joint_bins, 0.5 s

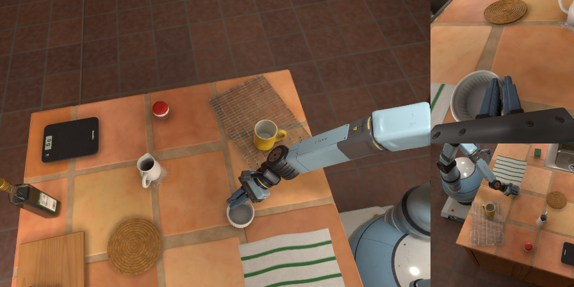R joints -72 24 0 117 -75 -29 -131, 274 694 63, -25 76 -61, 95 31 0, 11. Camera -14 737 1090, 45 -2 -89, -16 -98 -6

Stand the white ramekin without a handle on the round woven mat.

119 153 134 68 72 147 203 3
